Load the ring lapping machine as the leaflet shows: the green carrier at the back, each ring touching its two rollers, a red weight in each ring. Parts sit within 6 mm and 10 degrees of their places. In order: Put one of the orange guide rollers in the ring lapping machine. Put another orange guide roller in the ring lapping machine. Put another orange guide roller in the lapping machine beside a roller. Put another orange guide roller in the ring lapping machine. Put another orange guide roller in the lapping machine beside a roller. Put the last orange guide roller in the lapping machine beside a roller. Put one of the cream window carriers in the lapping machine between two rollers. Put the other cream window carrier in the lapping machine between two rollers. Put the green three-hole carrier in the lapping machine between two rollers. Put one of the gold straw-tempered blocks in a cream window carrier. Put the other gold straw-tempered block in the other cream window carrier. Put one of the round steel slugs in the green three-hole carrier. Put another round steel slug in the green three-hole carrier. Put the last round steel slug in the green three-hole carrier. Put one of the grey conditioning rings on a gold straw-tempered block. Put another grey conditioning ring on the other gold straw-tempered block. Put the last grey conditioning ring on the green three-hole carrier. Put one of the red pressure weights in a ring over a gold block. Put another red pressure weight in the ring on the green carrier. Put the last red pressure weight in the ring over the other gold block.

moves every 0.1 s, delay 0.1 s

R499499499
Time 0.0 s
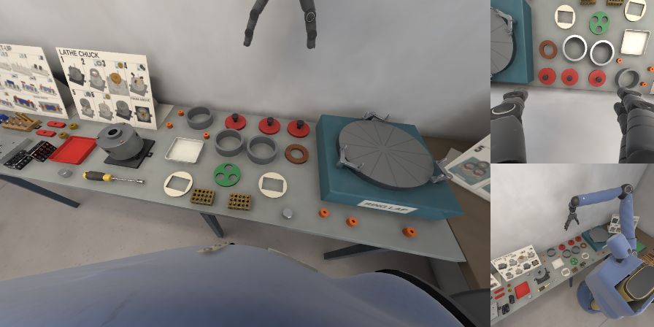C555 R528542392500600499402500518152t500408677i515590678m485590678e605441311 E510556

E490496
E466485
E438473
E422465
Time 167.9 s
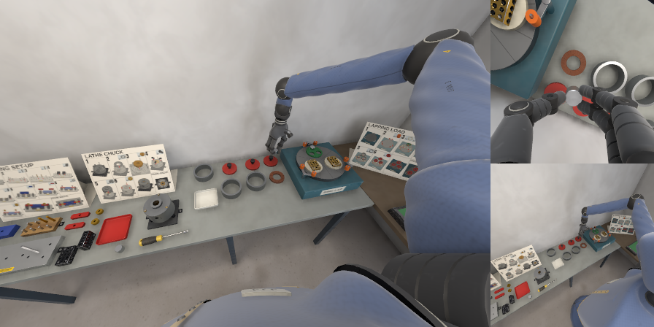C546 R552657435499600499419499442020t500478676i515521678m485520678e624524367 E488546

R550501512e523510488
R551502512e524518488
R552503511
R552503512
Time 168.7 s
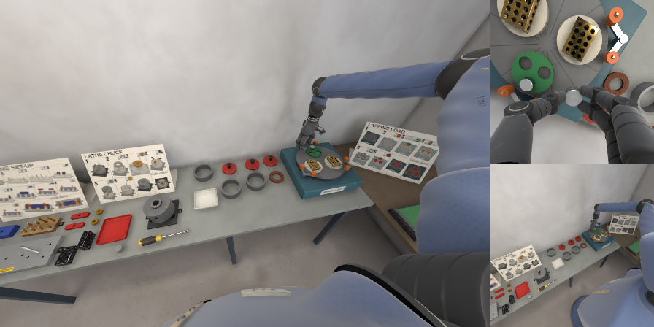C546 R598661446499600499419499442020t500478676i515521678m485520678e643531356 E488546

R550507511
R545508510
R536507508
R525505505
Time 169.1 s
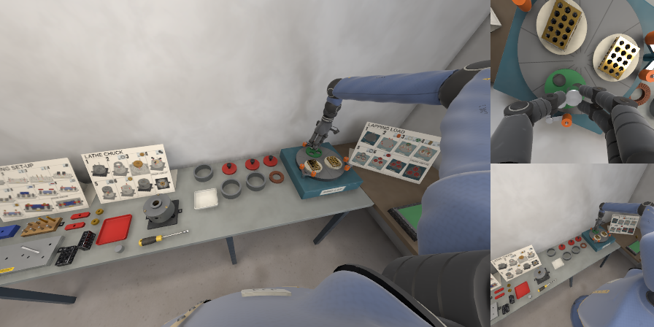C546 R620665451499600499419499442020t500478676i515521678m485520678e646536354 E488546

R512502502
hold
R499497498
hold
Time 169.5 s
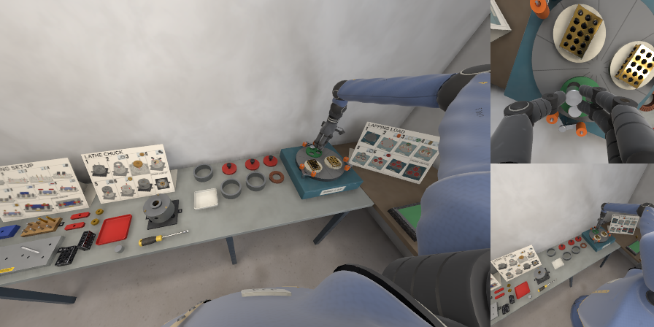C546 R627667453500600499419499442020t500478676i515521678m485520678e646538353 E488546

hold
hold
hold
R500497499
hold
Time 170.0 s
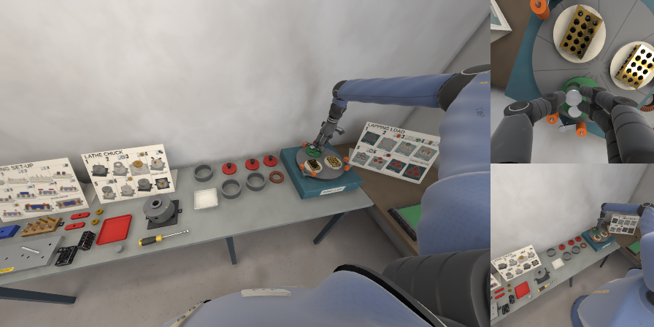C546 R627667453500600500419500442020t500478676i515521678m485520678e647538353 E488546

hold
hold
R498507497
R497515497
R497516497500500501500
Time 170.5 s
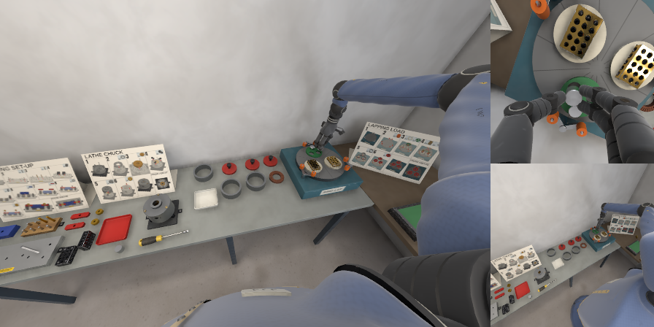C546 R627668453500600500419500442020t500478676i515521678m485520678e647538354 E488546

R498511498
R499508499e496515504
R499507499e497516504
hold
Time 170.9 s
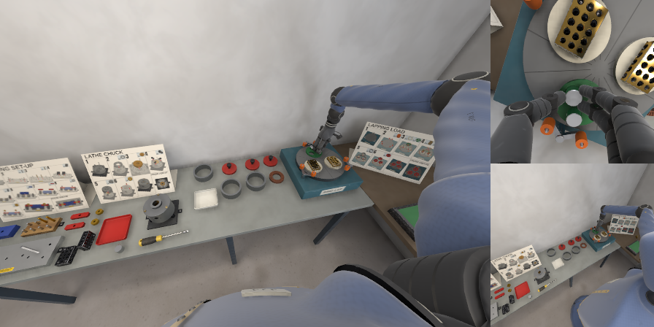C546 R626675453499600500419499442020t500478676i515521678m485520678e646543354 E488546

hold
R500501498
hold
Rt500513495i500490496m500489496
R499500498t500505499i500496499m500496499
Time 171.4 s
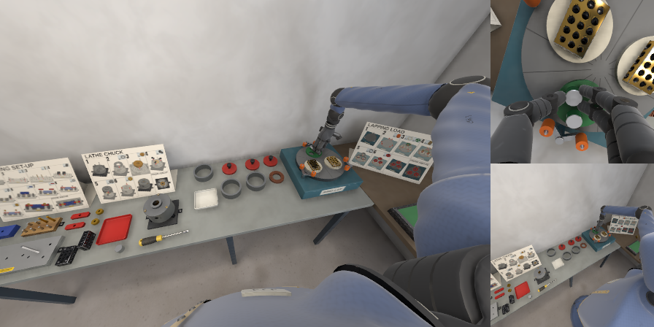C546 R627676453499600500419499442020t500478676i515521678m485520678e646544354 E488546

Rt500499500i500501500m500501500
R500499498t500498500i500502500m500502500
Rt500497500i500503500m500503500
Rt500496500i500504500m500504500
Rt500493500i500506500m500507500
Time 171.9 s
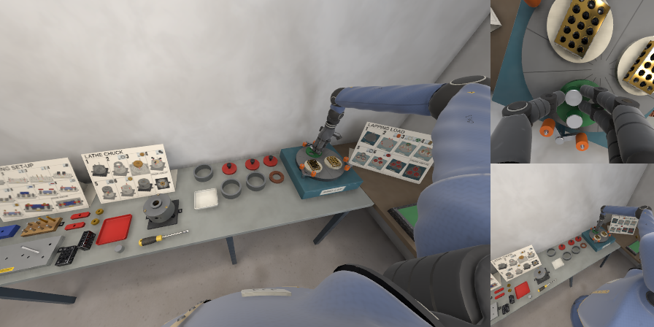C546 R627676453499600500419499442025t500476676i515523678m485523678e646544354 E488546

Rt500493500i500506500m500508500
Rt500493501i500506501m500507500
R499498498t500497501i500506501m500506500
R499491498t500500501m500505501
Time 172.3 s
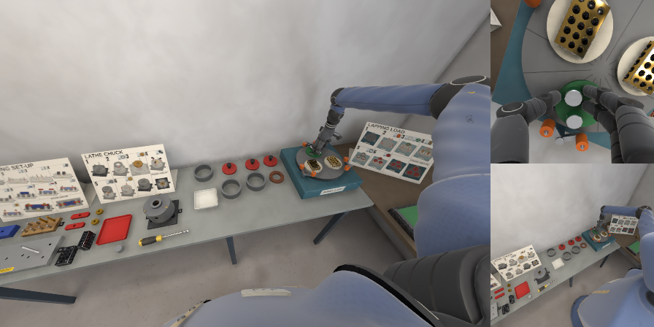C546 R627676453499600500419499442038t500468676i515528677m485530678e646544354 E488546

R498483498m500501500
R493477496500502500500i500499500m500498500
R486475492500503500500m500497500
R472476486500504499500i500497500
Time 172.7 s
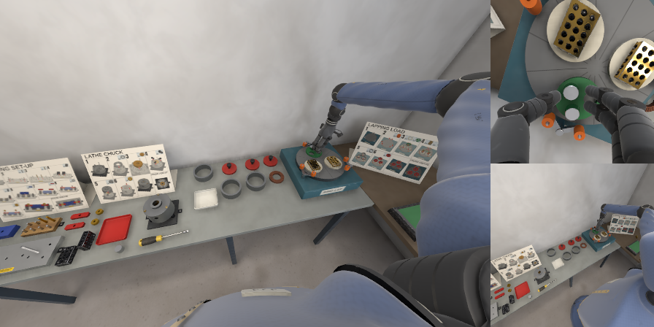C546 R625669452499600500418499443040t500469677i515532678m485531678e648542353 E488546

R460480482500505499500
R453483479500505500500i500499500e497494502
R451486477499506501500e496495503
R451488477499506500500e494498505
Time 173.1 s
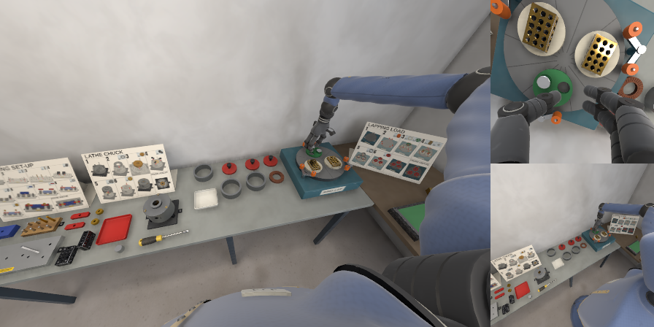C546 R607661444500600501414500449038t500469677i515530678m485530678e650537351 E488546

R451489477499506500500e493499506
R450491477499505501500e492500507
R449491477499505501500e488500510
R449492476499506500500e487500511
